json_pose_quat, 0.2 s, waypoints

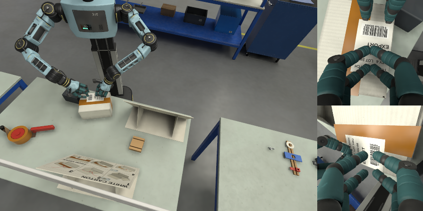R 478 -79 943, -2 57 -82, 3 -82 -57, 7, tips 18 -11 131, 19 12 130, -19 12 131, -19 -11 131. L 476 5 925, 10 -56 -82, -99 -17 -1, 0, tips 19 7 130, 19 -7 130, -19 -6 130, -19 7 130. Base. Camera 1230 251 1835, -56 14 -81, 13 99 8
{"right": {"position": [0.478, -0.079, 0.943], "rotation": [0.296, -0.955, -0.017, 0.007], "gripper": 0.007, "thumb": [0.018, -0.011, 0.131], "index": [0.019, 0.012, 0.130], "middle": [-0.019, 0.012, 0.131], "ring": [-0.019, -0.011, 0.131]}, "left": {"position": [0.476, 0.005, 0.925], "rotation": [0.190, 0.729, -0.615, 0.230], "gripper": 0.000, "thumb": [0.019, 0.007, 0.130], "index": [0.019, -0.007, 0.130], "middle": [-0.019, -0.006, 0.130], "ring": [-0.019, 0.007, 0.130]}, "base": [0.000, 0.000, 0.000]}

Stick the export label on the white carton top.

{"right": {"position": [0.476, -0.049, 0.931], "rotation": [0.300, -0.954, -0.017, 0.007], "gripper": 0.000, "thumb": [0.018, -0.006, 0.131], "index": [0.019, 0.009, 0.130], "middle": [-0.019, 0.008, 0.131], "ring": [-0.019, -0.007, 0.131]}, "left": {"position": [0.476, 0.005, 0.923], "rotation": [0.190, 0.730, -0.615, 0.230], "thumb": [0.019, 0.005, 0.130], "index": [0.019, -0.003, 0.129], "middle": [-0.019, -0.004, 0.129], "ring": [-0.019, 0.005, 0.129]}}
